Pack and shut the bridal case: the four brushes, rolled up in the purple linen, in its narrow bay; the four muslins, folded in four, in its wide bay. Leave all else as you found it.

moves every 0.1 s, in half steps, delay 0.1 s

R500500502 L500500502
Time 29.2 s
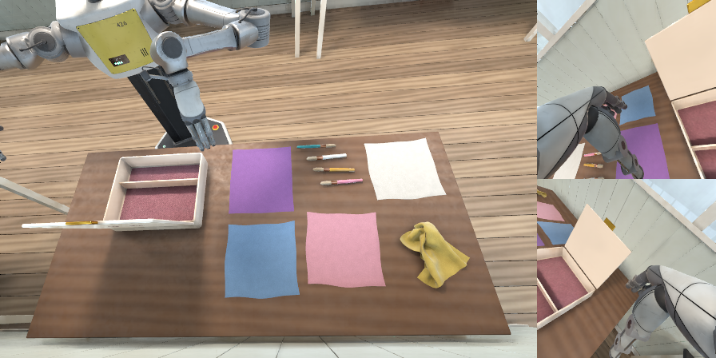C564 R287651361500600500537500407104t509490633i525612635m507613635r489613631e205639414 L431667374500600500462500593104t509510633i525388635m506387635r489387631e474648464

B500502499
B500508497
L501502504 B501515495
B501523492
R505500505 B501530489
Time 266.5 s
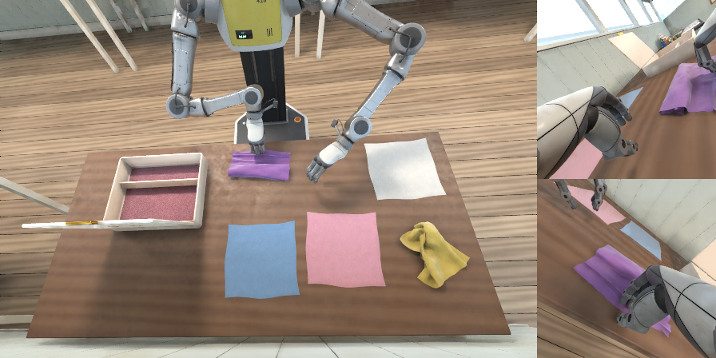C564 R469751412500600502498502400017t516534634i524567636m506567635r488567631e384721449 L524738370468591472568542560037t514476634i525423635m507423635r489422632e606673464

R498504512500492500500
R498504512500492500500i501499500
hold
R499504506502498500500
R499504504502498500500
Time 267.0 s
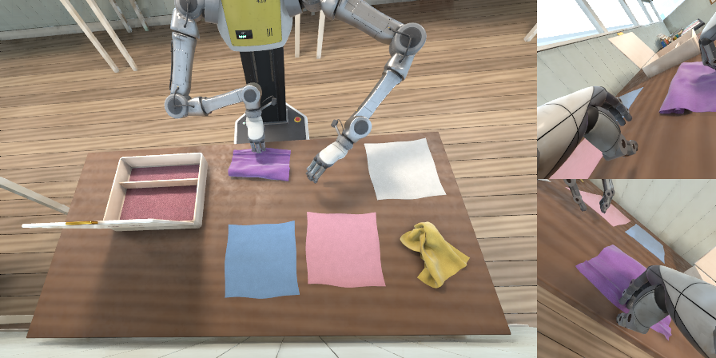C564 R469751414500600501503501400016t516534634i525566635m506567635r488567631e383721450 L524738370468591472568542560037t514476634i525423635m507423635r489422632e606673464

hold
hold
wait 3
R500500500500502500500
R500496498i500501500
R503490494500506500500
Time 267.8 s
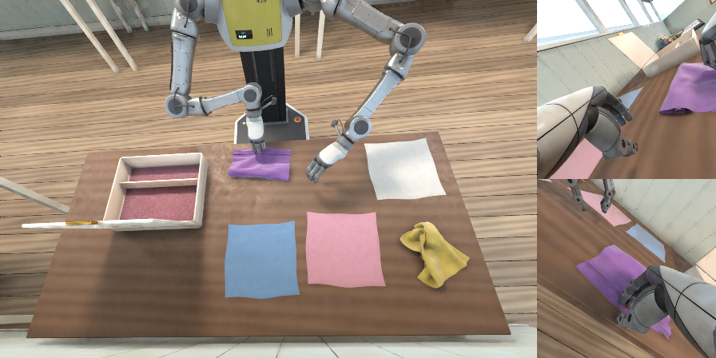C564 R470751414500600502503502400016t516534634i525566636m506567635r488567631e383721450 L524738370468591472568542560037t514476634i525423635m507423635r489422632e606673464

R505486493500508500500
R508488487500506500500
R509490481500504500500
R509494479
R511498477498502500500
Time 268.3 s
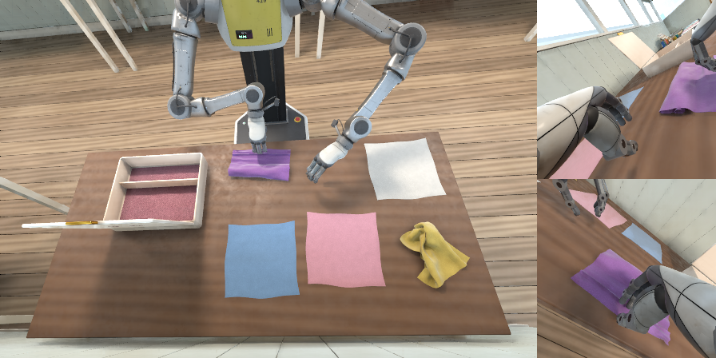C564 R472748409500600503498503400017t516534634i525567635m506567635r488567631e388720447 L524738370468591472568542560037t514476634i525423635m507423635r489422632e606673464

R511502477
R509506477
R507510481
R506512487
R503510492
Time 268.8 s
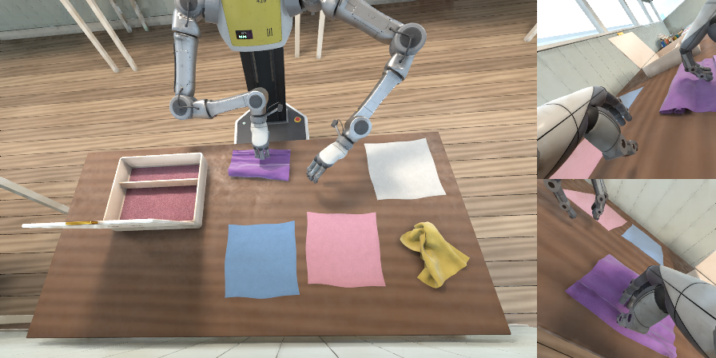C564 R475749403500600502497502400017t516534634i525567635m506567635r488567631e390719445 L524738370468591472568542560037t514476634i525423635m507423635r489422632e606673464

R501508496
hold
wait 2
R500502502
hold
R500504502
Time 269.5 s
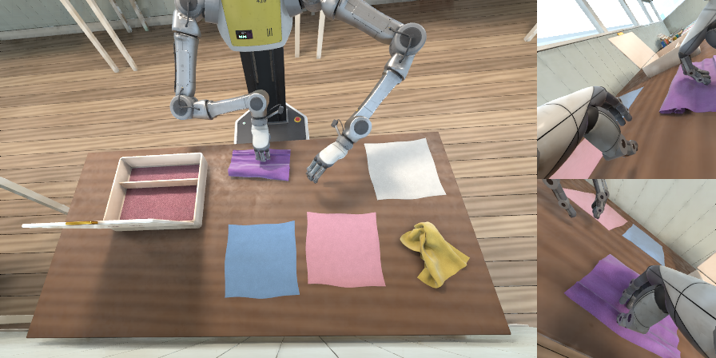C564 R475751403500600502497502400017t516534634i525567635m506567635r488567631e391719445 L525738370468591472568542560037t514476634i525423635m507423635r489422632e606673464

R498504502
R498504502
hold
hold
R500502502
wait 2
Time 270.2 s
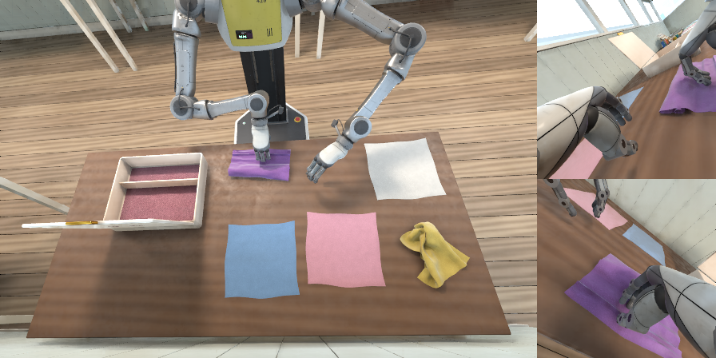C564 R475751403500600502497502400016t516534634i525567635m506567635r488567631e391719446 L524738370468591472568542560037t514476634i525423635m507423635r489422632e606673464

hold
Ri500499500
R497504504
R499504506
R499504510
R498504512i499500500
R498504512
R500504512
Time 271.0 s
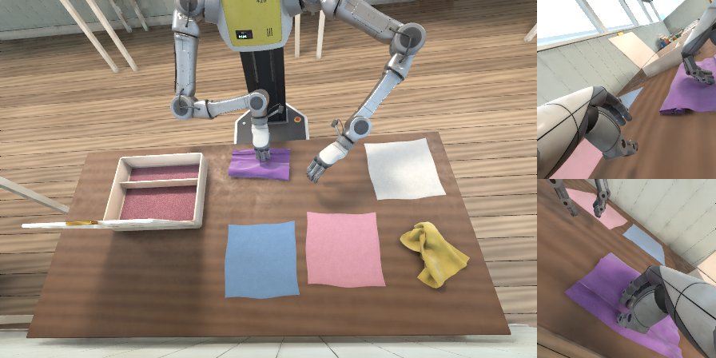C564 R475751405500600501497501400016t516534634i524566635m506567635r488567631e390720447 L525738370468591472568542560037t514476634i525423635m507423635r489422632e606673464

R500504512
R500504512i500501500
R498504512i501501500
R498504512
R498504512
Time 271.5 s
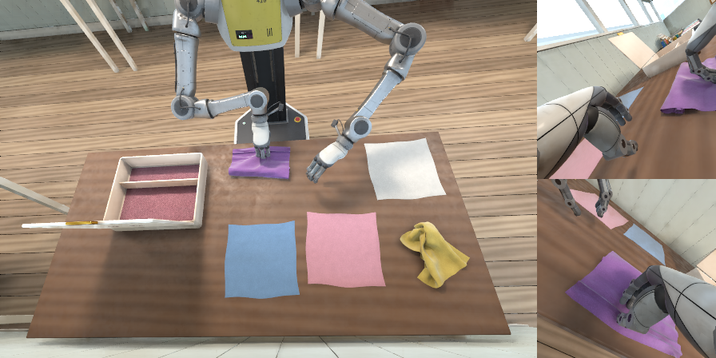C564 R475751407500600501497501400017t516534634i525567635m506567635r488567631e390721447 L524738370468591472568542560037t514476634i525423635m507423635r489422632e606673464

R500504514
R500504514
R500504512i500499500
R499504510
hold
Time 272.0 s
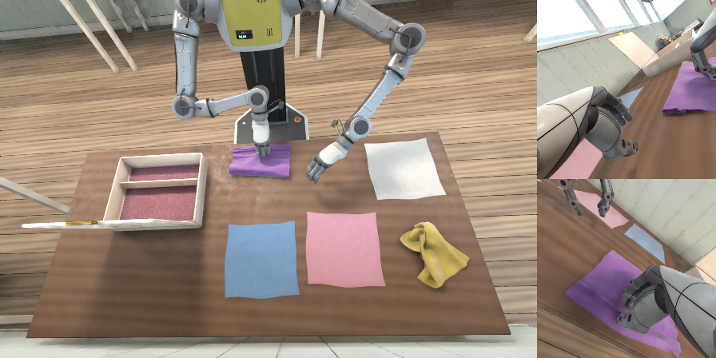C564 R475751410500600501497501400016t516534634i525567635m506567635r488567631e391722448 L524738370468591472568542560037t514476634i525423635m507423635r489422632e606673464

hold
R499504504
hold
hold
hold
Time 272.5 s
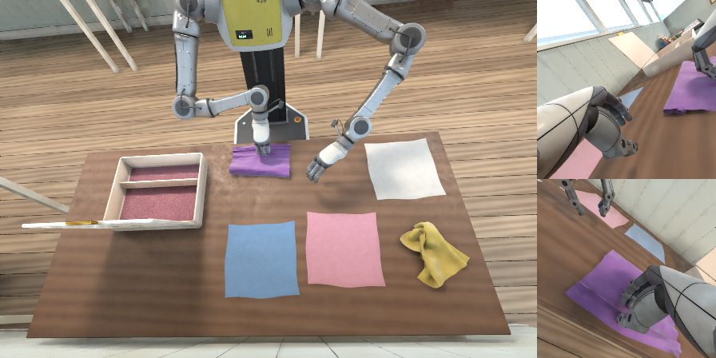C564 R475751410500600501497501400016t516534634i525567635m506567635r488567631e391722449 L524738370468591472568542560037t514476634i525423635m507423635r489422632e606673464

hold
R498502502t500499499m500501500r500501500 L498500502t500501500i500499500r500499500
R496498501t500498499i500501501m500502500r500502500 L495500503502496498500m500499500
R496490501t500498500i500502501r500502500 L491498505503494496500t500502500i500498500m500498500r500498500
R494482499t500498500i500503500m500502500r500502500 L487496506505492495500t500501500i500499500m500499500r500499500
R492476497t499497500i500504499m500503500r500503500 L483496506507488495500t500503500i500498500m500498500r500498500
R489474494t500499500i500502499m500501500r500502500 L481496505507486493500t500501500i500499500m500499500
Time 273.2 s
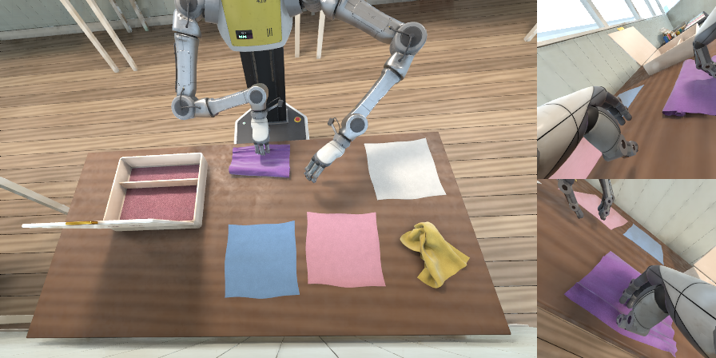C564 R474748410500600502497502400022t516532634i525570636m506570635r488570632e390721448 L522738371473593474565538566041t514478634i525421635m507421635r489420632e605672463

R483476490t499496500i500504500m500504500r500504500 L479496507507486493500t499503500i500497500m500496500r500497500
R478480485500502502500t500498500i500502500m500502500r500502500 L479496509509486493500t500501500i500499500m500499500r500499500
R474484484t499495500i500505500m500506500r500505500 L479498509509484493500t499504500i500496500m500496500r500496500
R472486484500502500500t500498500i500501500m500502500r500502500 L479498509507484493500t500501500i500499500m500499500r500499500
R470490484t499495500i500504500m500504500r500504500e475486494 L479498509507484493500t499504500i500496500m500496500r500496500
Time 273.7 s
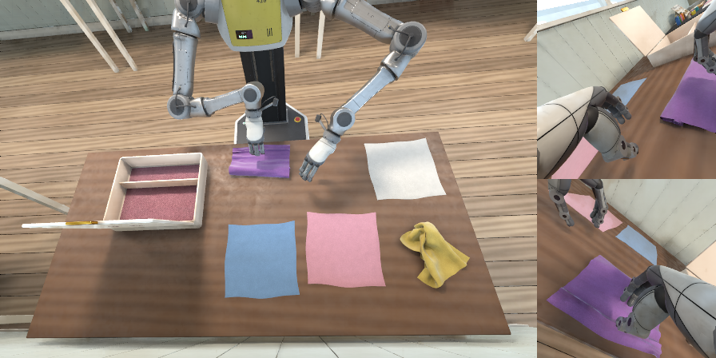C564 R468742405500600502496502400032t515527634i525575635m506575635r488575632e386718446 L517737373482596478557528577048t513481634i525417635m507417636r488416632e603669459

R470492482t500498500i500502500m500501500r500502500e472484496 L477498509509484493500t500501500i500499500m500499500r500500499
R470492482500502500500t499495500i500505500m500505500r500505500e476488499 L476500511509484493500t499504500i500496500m500497500r500496500
R470494482t500498500i500502500m500502500r500502500 L477500509509484495500t500501500i500499500m500500499r500499500
R470494482t499495500i500504500m500505500r500504500 L476502511509484495500t499504500i500497500m500497500r500496500
R470496482498502500500t500498500i500501500m500501500r500501500 L477502509509484495500t500501500i500499500m500499500r500499500
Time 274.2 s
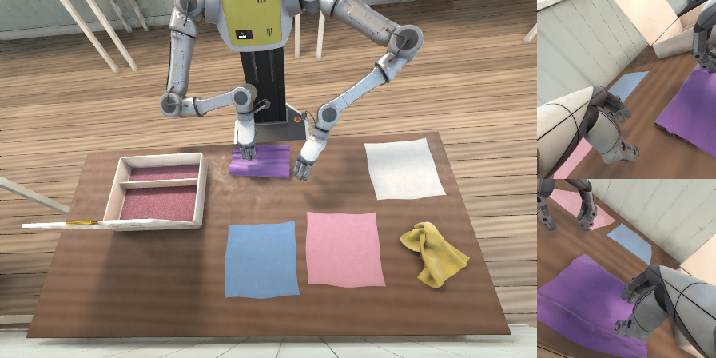C564 R460740400500600502495502400041t514522634i525579635m506579635r488580632e379715446 L512737376490598484545519587054t513484634i525414635m507414635r488413632e599668453

R470498484t499495500i500505500m500504500r500504500 L477502509507484495500t500503499i500497500m500496500r500497500
R470498482500502500500t500499500i500502500m500501500r500502500 L476504511507484495500t500501499i500499500m500499500r500499500
R471498480500502500500t499496500i500505500m500505500r500505500 L476504511508484497500t500503500i500497500m500497500r500497500
R471500480t500499500i500501500m500502500r500502500 L474504511508484497500t500501500i500499500m500499500r500499500
R470502482498502500500t499495500i500504500m500505500r500504500 L477504509509484495500t500503500i500497500m500497500r500498500e470500472
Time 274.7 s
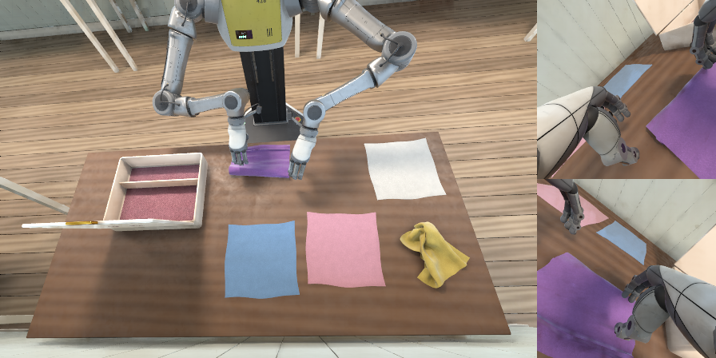C564 R452739394500600502493502400051t513518634i525584635m507584635r488585632e373713447 L505738378495599491531511595061t512488634i525411635m507411635r488410631e593670447

R472502482t500499500i500501500m500501500r500501500 L476506511509484495500t500501500i500499500m500499500e470496472
R471504480500504500500t499496500i500504500m500504500r500504500 L476506511506484497500t500502500i500497500m500498500r500498500
R472506480t500499500i500501500m500501500r500501500 L476508511506484497500i500499500
R474510482t499495500i500504500m500504500r500504500e479490503 L479512509508484497500t500502500i500498500m500498500r500498500
R474514484t499495500i500505500m500505500r500505500 L481516509506486497500
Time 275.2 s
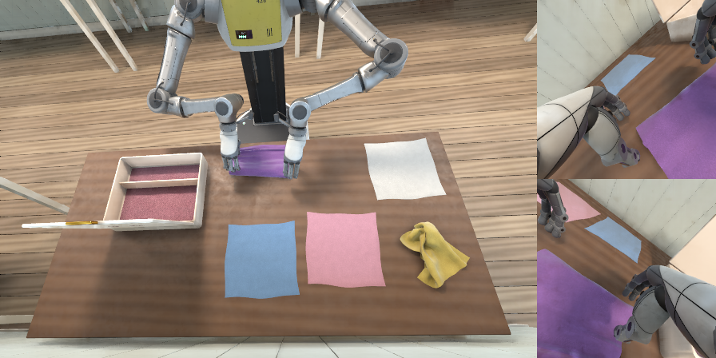C564 R445740389500600502491502400058t513514634i525587635m507588635r488588632e368711448 L499740381499600498516502599065t512490634i525408635m507408635r488408631e585671441

R483518490t499495500 L483516508505490497500
R490518497 L489516505504494499500
R494514499 L495512503502496500500
R498510500 L497508504
hold
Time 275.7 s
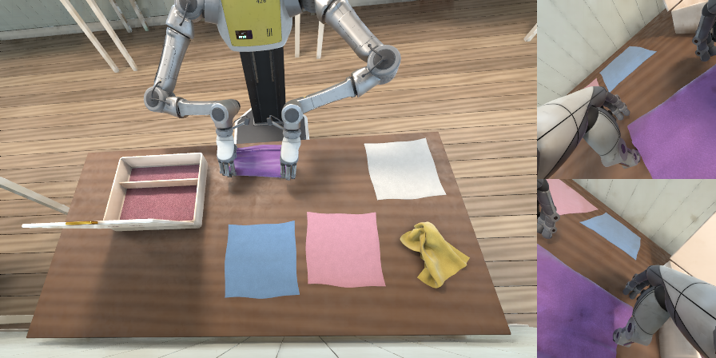C564 R442744387500600502491502400067t512509634i525592635m507592635r488593632e366711450 L497744382500600501510499600067t512491634i525408635m507408635r488407631e581674439

hold
L500502502
hold
hold
hold
L502500502
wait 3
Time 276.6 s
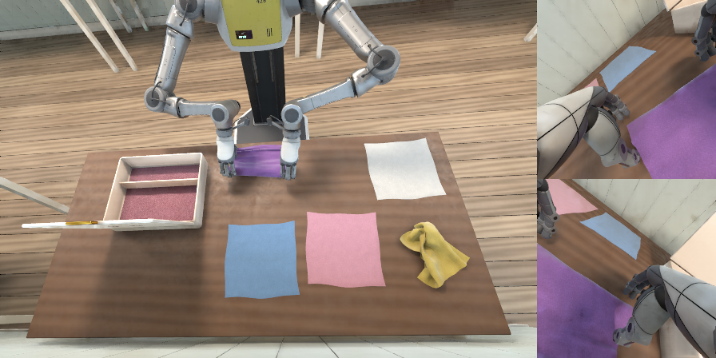C564 R442744387500600501491501400067t512509634i525592635m507592635r488593632e366711450 L497744382500600501510499599067t512491634i525408635m507408635r488407631e581674439

R500504502t500499500i500501500m500501500r501501500 L500504500500498500500
R500506502 L498506500500496500500t500501500i500499500m500499500r500499500
R499510504t500498500i500502500m500502500r500502500 L494510501500494500500
R499514504498500500500t500499500m500501500 L492514501500492500500t500501500
R499516504t500499500i500502500m500501500 L494516499500492500500t500501500i500499500m500499500r500499500
R499514504t500499500 L496516499
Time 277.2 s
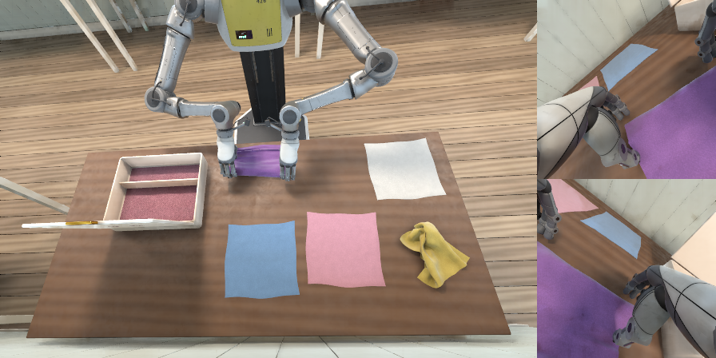C564 R442747387500600501491501400070t512508634i525594635m507594635r488595632e366713451 L496746382500600501505499600069t512491634i525407635m507407635r488406631e579677438

R500514502 L496516499498498500500
R500514502 L498514502
R500512502 L500512502
R500508502 L502510502
hold
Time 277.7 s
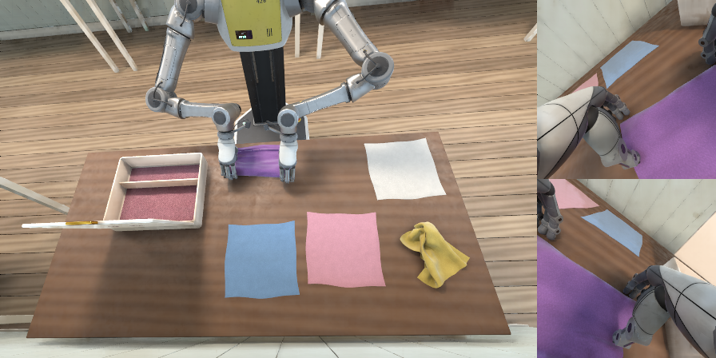C564 R442750387500600501491501400071t511507634i525595635m507594635r488595632e366714453 L495750381500600501503499600070t512492634i525406635m507406635r488406631e578680438

R500502502
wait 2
Lt500501500m500499500r500499500
L500502502
R500502502 L500504502
R500504502 L500504502
R500504500 L500504502
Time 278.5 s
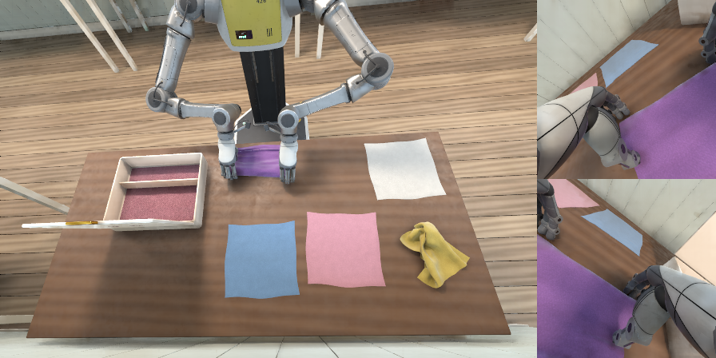C564 R442751387500600501491501400071t511507634i525595635m507594635r488595632e366714453 L495751381500600501503499600071t512493634i525406635m507405635r488405631e578680438

R500504500 L500504502
L500504502
L500504502
hold
hold
Rt501504500i500496500m500497500r500497500 Lt501496500i500504500m500503500r500503500
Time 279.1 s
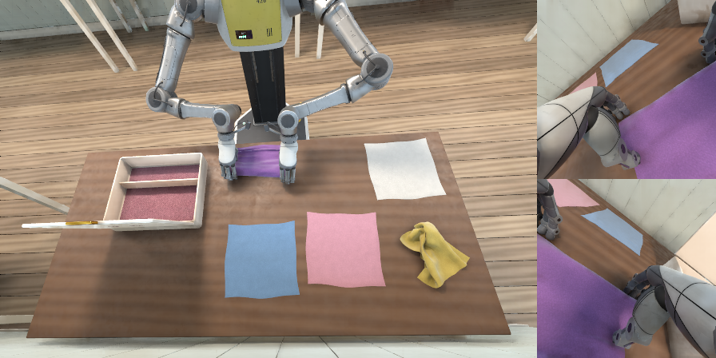C564 R442751387500600501491501400071t511507634i525595635m507594635r488595632e366714453 L495751381500600500503500600071t512493634i525406635m507406635r488405631e577681439

Rt501507500i500493500m500493500r500493500 Lt501493500i500508500m500507500r500507500
Rt502510500i500490500m500490500r500490500 Lt502490500i500510500m500510500r500510500
Rt502511500i500489500m500489500r500489500 Lt502489500i500511500m500512500r500511500
Rt502510500i500489500m500489500r500489500 Lt502489500i500511500m500511500r500511500
R500502502t502510500i500489500m500489500r500489500 Lt502490500i500512500m500511500r500511500
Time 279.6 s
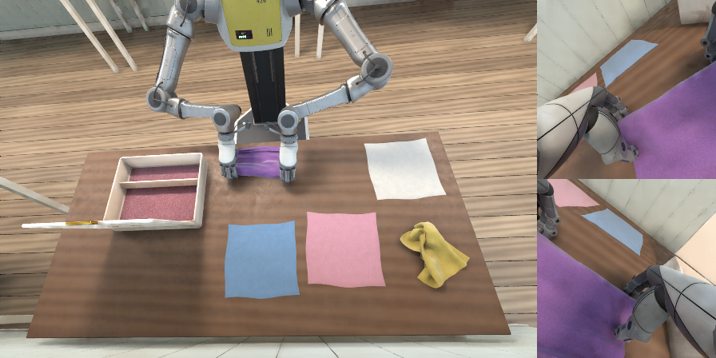C564 R442751387500600501491501400045t514520634i525581635m507581635r488581632e366714453 L495751381500600500503500600045t514480634i525419635m507418635r488418632e577681439

Rt501509500i500489500m500489500r500489500 L500504502t501491500i500512500m500511500r500511500
R500504502t501509500i500495500m500495500r500494500 Lt501491501i500505500m500506501r500505500
Rt500502500i499494500m500495500r500496500 Lt500498500i499505499m500504500r500505500
Rt500503500 Lt500497500i499504500m500503500
Rt500502499m500499499r500497500 Lt500497499i499503500m500502500r500504500
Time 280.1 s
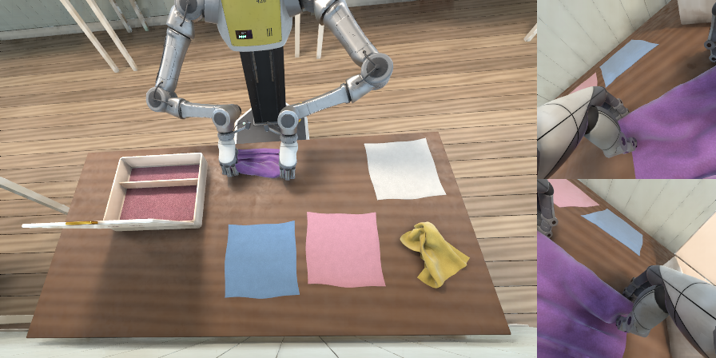C564 R442751387500600500491500400026t515529634i525572636m507570635r489571632e366714453 L495751381500600500503500600026t515471634i525429635m507429635r488429632e577681439

Rt501512497i499492498m500497499r500494500 Lt501488497i500506499m500503499r500505500
Rt502519494i499488496m500495498 Lt502480494i499511497m500505498r500505500
R499502504t501516496i499490497 Lt501485495i499510497
Rt500509497r500498500 Lt500494499i499505499r500502500
Rt499501501i500498500m500499501 Lt498502501i500500501m500501500r500502500
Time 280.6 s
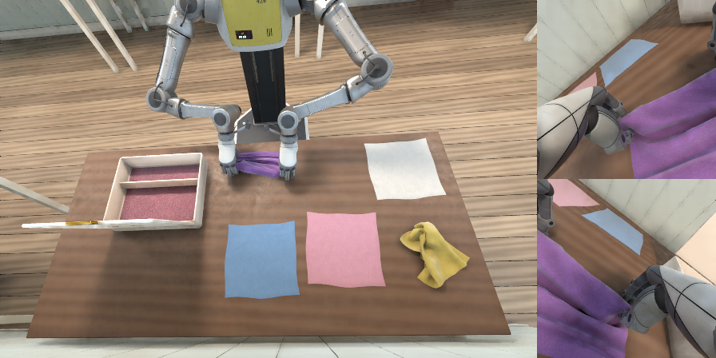C564 R442751387500600501491501400004t518544630i524563634m507565633r489565632e366715453 L495752381500600500503500600003t518455630i524438633m507434633r488435632e577681439

Rt498497501i500499500r500498500 Lt498505502i500499501m500500501
Rt498495502i500501501m500500501r500498500 Lt498505502i501498501r500502500
Rt498495502r500497500 Lt499505502r500502500
Rt499495502 Lr500502500
Lt499502501r500502500
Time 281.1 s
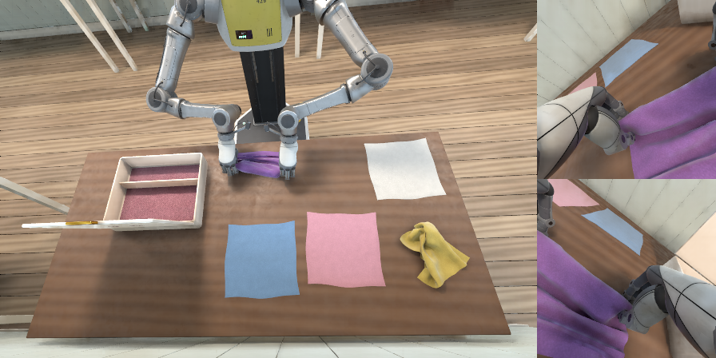C564 R442751387500600501491501400009t517539633i524564635m507565634r489562632e366715453 L495752381500600500503500600009t517461633i524438634m507434634r488438632e577681439

Rr500499500
hold
Rt500504499i500497499m500498500 Lt500495499i500502500m500502500
Rt501512496i500493498m500496499 Lt501488496i499506498m500505499
Rt501517494i499490497m500495498 Lt501483494i499510497m499506499r500501500
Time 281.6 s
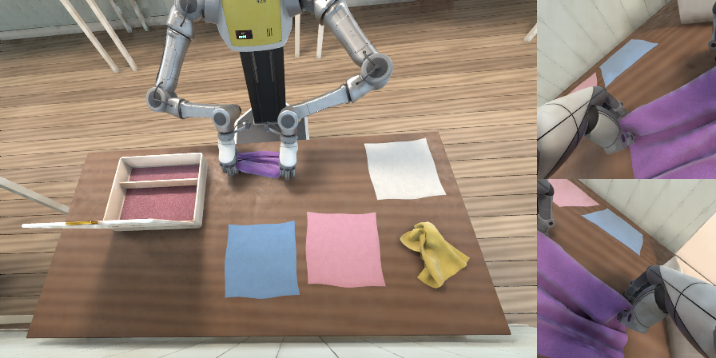C564 R442751387500600501491501400004t517542632i524561634m507563634r489560632e366715453 L495751381500600501503499600005t517458632i524438634m507436634r488439632e577681439

Rt501514495m500495499r500499500 Lt501485495i499509497m499506499
R502502502t500511496i499492497 Lt501487495r500502500
Rt500510496i499491497r500498500 L500504502t501487495i499509497m500505498
R500502500t500511496i499490497m500497499r500498500 Lt501486495m500505498r500502500
Rt500511496 Lt501486495
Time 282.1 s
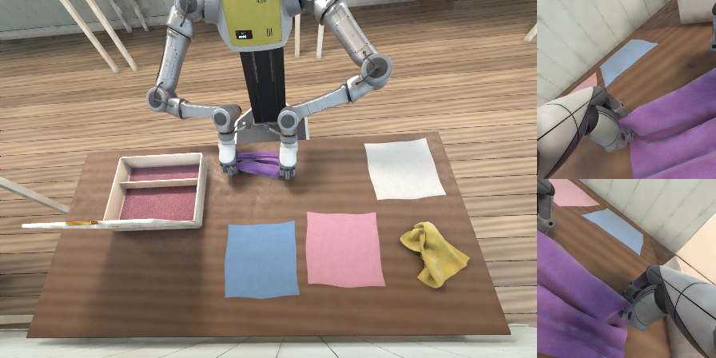C564 R442751387500600501491501400000t518546631i525561634m507559634r489559632e366715453 L495752381500600500503500600001t518456632i525440634m506438634r488441632e577681439

R500504502t500512496r500498500 Lt501485494i498510496m500505498
R500504502t500512495i498490496m499497499 L500502502t501485494m500506498r500501500
Rt501513495i498489496r500498500 Lt501485494
Rt501512495 L500504502t501485494
Rt501513495m500497499 Lt501485494
Rt501513495 Lt501485494
Rt501513495 Lt501485494
Rt501513495 Lt501485494
Rt501513495m500497499 Lt501485494
Rt501513495 Lt501485494
Rt501513495 Lt501485494
R500502502t501513495i498488496r500499500 L500502502t501485494
R500500502t501514495 L500500502t501485494
R500496500t501514495 L500498502t501485494
R500492502t501514494m500496498 L500494500t501485494
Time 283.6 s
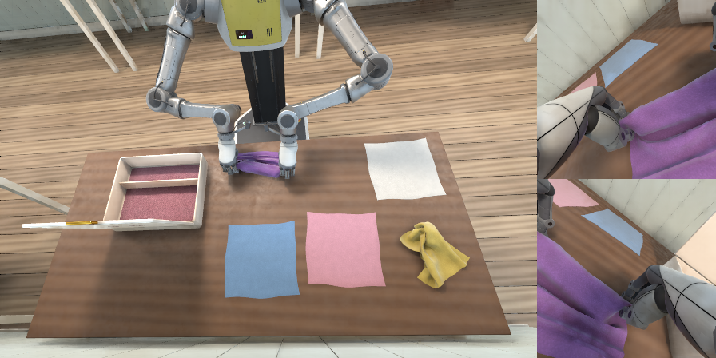C564 R442751387500600501491501400000t518546632i525560635m506557634r489555632e366715453 L495751381500600501503499600000t518456632i525440634m506439635r488443632e577681438

R502490502t501514494i498487495r500499500 L500490500t501485494
R502488502t501514494m500495498 L500486502t501485494r500501500
R500486502t501514494 L500486502t501485494
R500486500t501514494 L500486502502498498500t501485494
R500486500t501515494 L498486502t501485494
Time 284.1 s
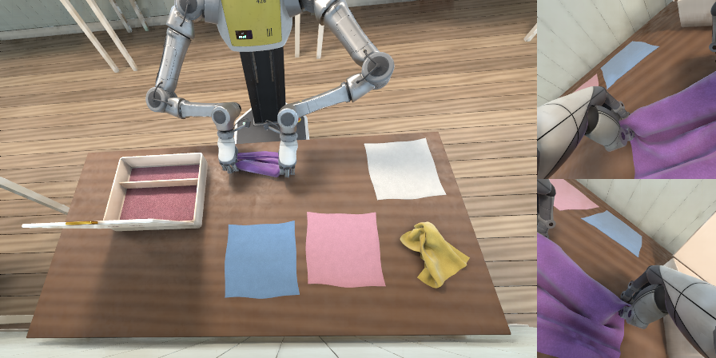C564 R442748387500600501491501400000t518547632i526560635m506557634r489554632e366713452 L495748381500600501503499600000t518455632i525440634m506441634r488444632e578679438

R502486502500498500500t501515494 L498486502500500500500t501485494
R502486502t501515494 L498486502t501485494
R500486502t501515494 L500486500t501485494
R500488502t501515494 L500486500t501485494
R500488500t501515494 L500486502t501485494
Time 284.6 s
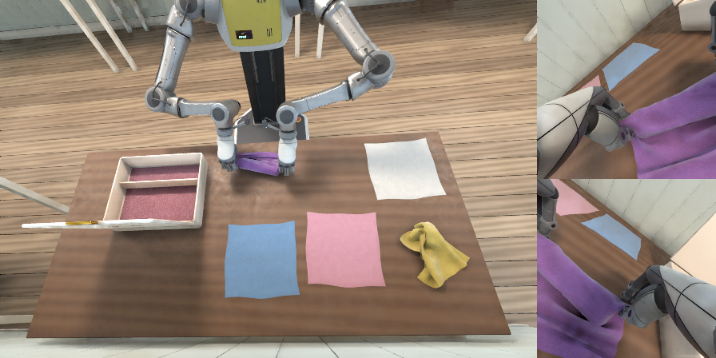C564 R442744387500600501492501400000t518547632i526560635m506557634r489554632e366712451 L495744381500600501503499600000t518455632i525440634m506441634r489444632e578677437

R502486500t501515494 L500486502t501485494
R502488502t501515494 L500488502t501485494
R500490502t501515494 L500490502t501485494i498511496
R500490502t501515494 L498492502t501485494
Rt501515494r500499500 L498494502t501485494
